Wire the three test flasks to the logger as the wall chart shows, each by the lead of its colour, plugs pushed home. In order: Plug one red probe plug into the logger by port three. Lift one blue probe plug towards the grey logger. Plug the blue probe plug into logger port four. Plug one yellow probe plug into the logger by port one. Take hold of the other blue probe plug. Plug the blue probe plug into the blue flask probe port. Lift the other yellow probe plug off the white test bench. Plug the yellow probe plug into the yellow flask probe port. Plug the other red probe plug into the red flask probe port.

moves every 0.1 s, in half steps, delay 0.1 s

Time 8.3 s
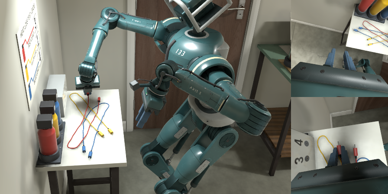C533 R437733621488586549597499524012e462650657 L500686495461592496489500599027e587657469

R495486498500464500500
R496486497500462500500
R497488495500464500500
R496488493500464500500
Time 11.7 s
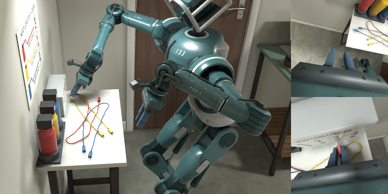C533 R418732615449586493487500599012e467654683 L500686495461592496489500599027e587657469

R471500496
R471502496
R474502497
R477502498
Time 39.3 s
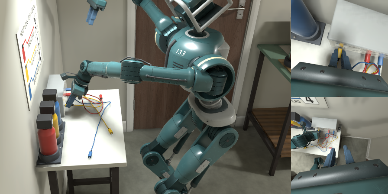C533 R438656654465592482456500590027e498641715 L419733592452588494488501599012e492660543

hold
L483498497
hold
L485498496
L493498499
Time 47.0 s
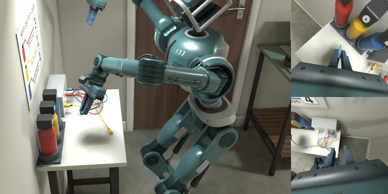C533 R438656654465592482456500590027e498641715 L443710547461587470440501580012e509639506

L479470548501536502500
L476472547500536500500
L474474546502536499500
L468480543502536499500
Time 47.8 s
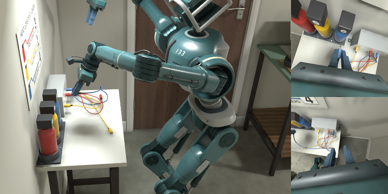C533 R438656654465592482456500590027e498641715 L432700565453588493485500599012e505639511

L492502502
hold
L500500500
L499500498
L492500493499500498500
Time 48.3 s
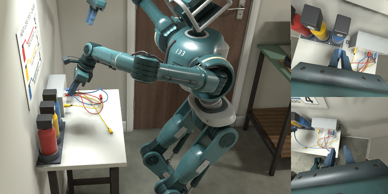C533 R438656654465592482456500590027e498641715 L428701566452588495488500599012e504641512

L487502487
L482504486
L481502489
L483500493
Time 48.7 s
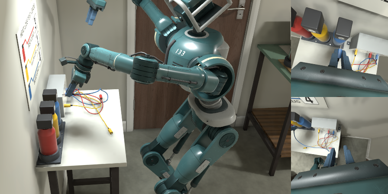C533 R438656654465592482456500590027e498641715 L426701564453588494488500599012e504642512

L483500497
L479500497
L476500496
L476500496
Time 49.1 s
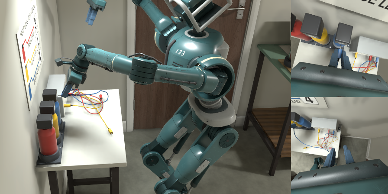C533 R438656654465592482456500590027e498641715 L422701562453588494488500599012e502643514

L476500496
L476500496
L476500496
L476500496
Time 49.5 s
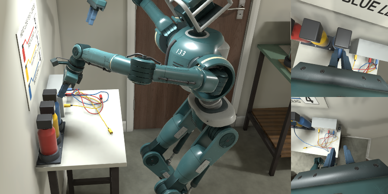C533 R438656654465592482456500590027e498641715 L419701562455589494488500599012e501645517

hold
hold
L495500498
L502500499
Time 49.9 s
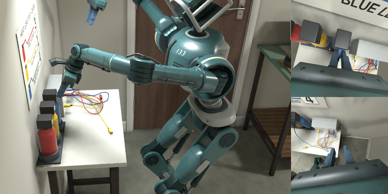C533 R438656654465592482456500590027e498641715 L418701562455589494488501599012e500645517

L504500500
hold
hold
hold
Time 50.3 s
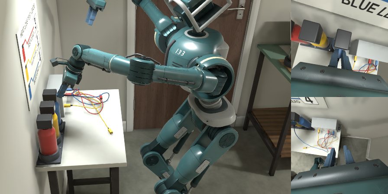C533 R438656654465592482456500590027e498641715 L418701562453588494488500599012e501645516

hold
hold
hold
hold
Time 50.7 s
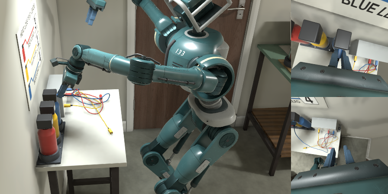C533 R438656654465592482456500590027e498641715 L418701562453588494488500599012e501645516

hold
hold
hold
hold
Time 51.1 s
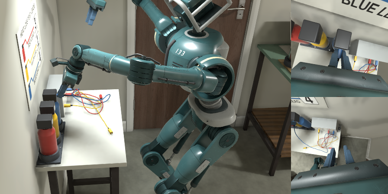C533 R438656654465592482456500590027e498641715 L418701562453588494488500599012e501645516

hold
hold
hold
hold
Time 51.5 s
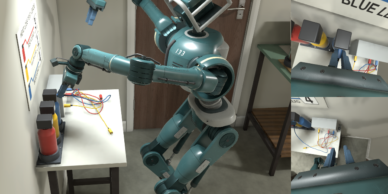C533 R438656654465592482456500590027e498641715 L418701562453588494488500599012e501645516

hold
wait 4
L504498500499500498515
hold
hold
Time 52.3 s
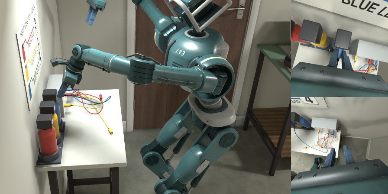C533 R438656654465592482456500590027e498641715 L418701562453588494488501599019e501645516

hold
hold
L512484501
L526462503500496500500
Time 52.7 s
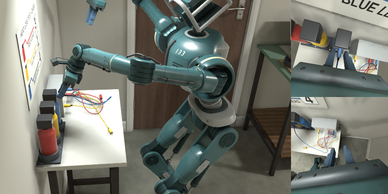C533 R438656654465592482456500590027e498641715 L419701562453588494488501599027e501644516

L538456501500486500500e519460493
L545466500500474500500e518458500
L547480497500466500500
L547490497500462500500
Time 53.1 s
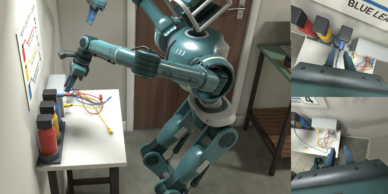C533 R438656654465592482456500590027e498641715 L427693562454588488475500597027e504637515

L547498495500460500500
L545504496499462498500
L546510493499462498500
L546514493500462500500
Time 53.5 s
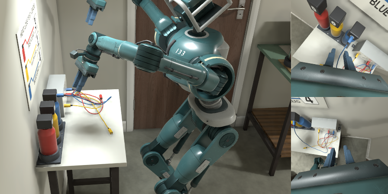C533 R438656654465592482456500590027e498641715 L437693561459588475449501586027e506632516

L544516494500462500500
L544518494499462498500
L541520493499462498500
L541522493500462500500
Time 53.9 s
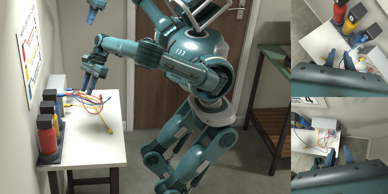C533 R438656654465592482456500590027e498641715 L447696559468587464426501568027e506631518

L542526495500462500500
L540528496499462498500
L538530495499462498500
L536532496499462498500e492504515
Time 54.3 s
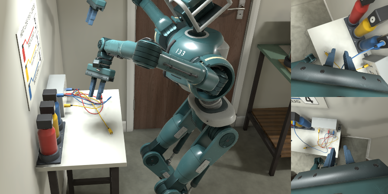C533 R438656654465592482456500590027e498641715 L455702558479587456411501545027e505631520

L532536498500462500500
L530536497500462500500
L528538497499462498500
L523540497499462498500
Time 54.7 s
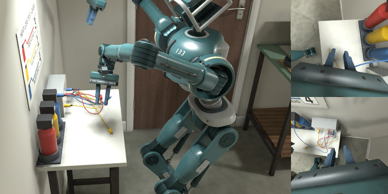C533 R438656654465592482456500590027e498641715 L462709557491587451402500518027e503633523

L521542498500462500500
L520542499498462501500
L519542497499462498500
L518542500499462498500
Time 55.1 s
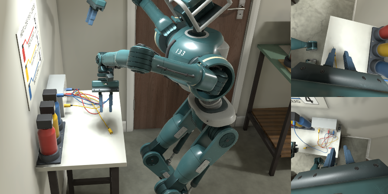C533 R438656654465592482456500590027e498641715 L467718557505586450401500489027e500638525

L515544499500462500500
L513546500500464500500
L509546500500472500500
L507544501500482500500
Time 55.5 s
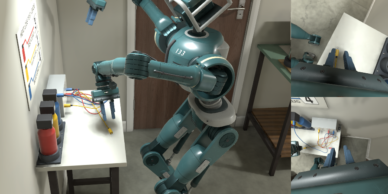C533 R438656654465592482456500590027e498641715 L470728557519586453407500463027e497645526

L504530500500492500500
hold
hold
hold
L499514503
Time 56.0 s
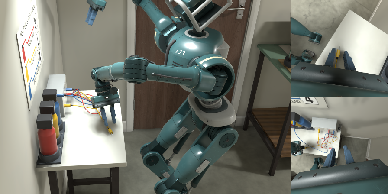C533 R438656654465592482456500590027e498641715 L471733557522586454409500458027e496649526

L497530504
L498540501
L500538500
L500530500
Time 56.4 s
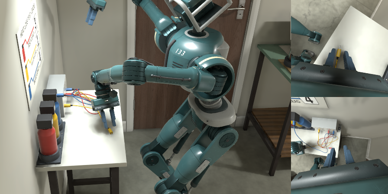C533 R438656654465592482456500590027e498641715 L470738557522586454409500458027e495653527

L500522500
L500512500
hold
hold
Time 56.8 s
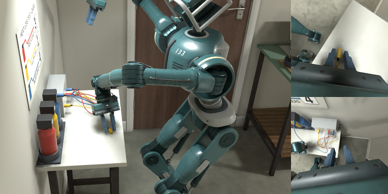C533 R438656654465592482456500590027e498641715 L470743557522586455409501458027e494656528

hold
L500500500500500500473
hold
hold
hold
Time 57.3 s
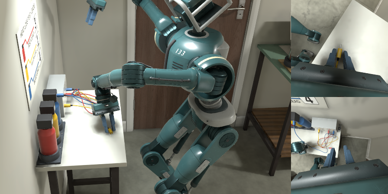C533 R438656654465592482456500590027e498641715 L470743557521586455409500458018e494656528

hold
hold
L500474500500504500500e504476500
L500448500500510500500
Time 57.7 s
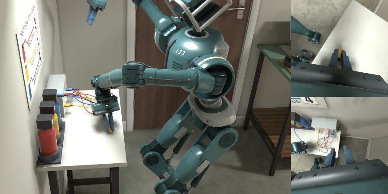C533 R438656654465592482456500590027e498641715 L470743557521586455409500458012e494656528

L504440498501520502500
L507446496500530500500
L510452497500536500500
L513456496500538500500
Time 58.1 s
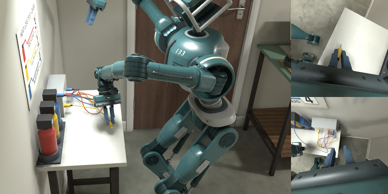C533 R438656654465592482456500590027e498641715 L471732557514587452404500471012e497647526

L520464495500538500500
L523466493500538500500
L516466492500536500500
L505464488500536500500
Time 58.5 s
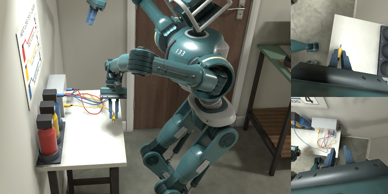C533 R438656654465592482456500590027e498641715 L475723555500587450400500499012e501639522

L488466484500538500500
L474466484500538500500
L466470485500536500500
L464472486500536500500e520484477
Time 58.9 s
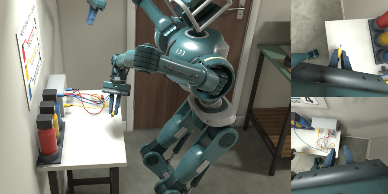C533 R438656654465592482456500590027e498641715 L473716553487587452404500527012e506633516

L460474486500538500500e520486477
L460476486501538502500e519490475
L458478487501536502500
L459478489500536500500
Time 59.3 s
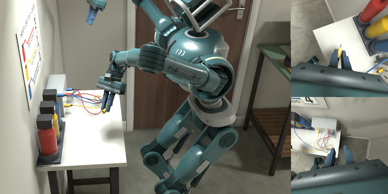C533 R438656654465592482456500590027e498641715 L465710550474587458415500552012e510631511

L459478489500538500500
L459480489501538502500
L459480489501538502500
L457482490500538500500
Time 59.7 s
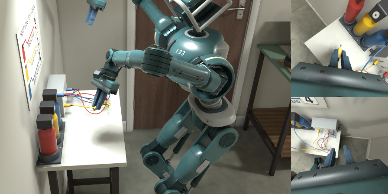C533 R438656654465592482456500590027e498641715 L456706548464587467432500574012e513631505

L455482491500538500500
L458484492500538500500
L457486490500538500500
L455488491500536500500
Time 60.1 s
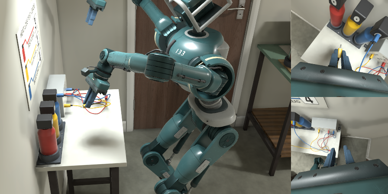C533 R438656654465592482456500590027e498641715 L447702546457588478456500590012e516633500

L454492492501536502500e503512487
L454496493501534502500
L456500493500526500500
L460502495500516500500
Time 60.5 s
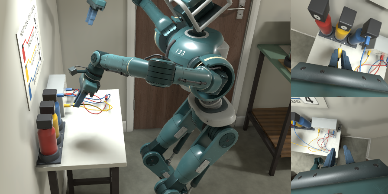C533 R438656654465592482456500590027e498641715 L437700544453588491481500598012e516636497

L474502497
hold
L500500500
hold
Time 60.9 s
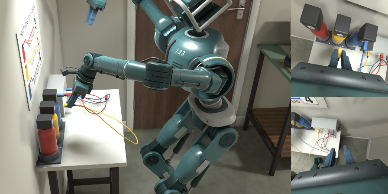C533 R438656654465592482456500590027e498641715 L431701543452588494488500599012e514639498

hold
hold
L493500495
L485502487
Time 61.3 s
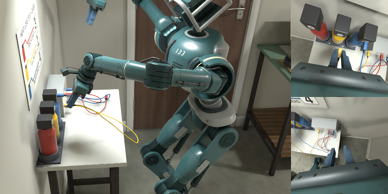C533 R438656654465592482456500590027e498641715 L431701543452588494488500599012e514639498

L482502486499502498500
L483502488
L483500493
L482500495
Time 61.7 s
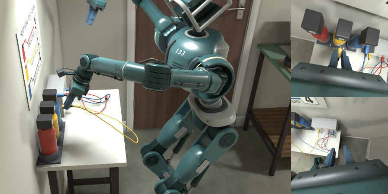C533 R438656654465592482456500590027e498641715 L428701541453588494489500599012e513640498

L479500497
L477500498
L474500497
L474500497
